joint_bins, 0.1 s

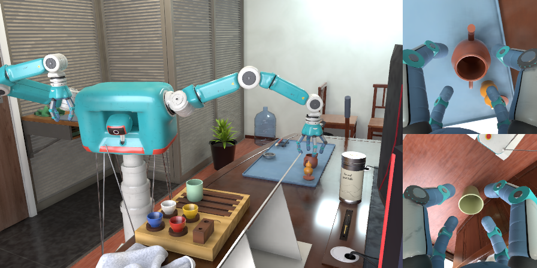R joints 105 56 -55 122 121 -101 20, 310 -138 280, -1 0 -100, 24 97 0, 51, tips 0 -32 123, 32 0 123, 0 32 123, -32 0 123. L joints 39 118 -124 54 -2 62 7, 6 840 75, -1 0 -100, -18 98 0, 71, tips 0 42 123, 42 0 123, 0 -42 123, -42 0 123. Torso joints 328. Base. Camera 1514 713 564, -94 -22 -26, -22 97 -3

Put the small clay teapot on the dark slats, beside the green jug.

128 128 128 128 128 128 128 103 128 128 128 128 128 128 128 128 128 128 128 128 128 124 124 129 134 124 125 144 128 128 128 128 128 128 128 128 128 128 128 128 128 128 128 128
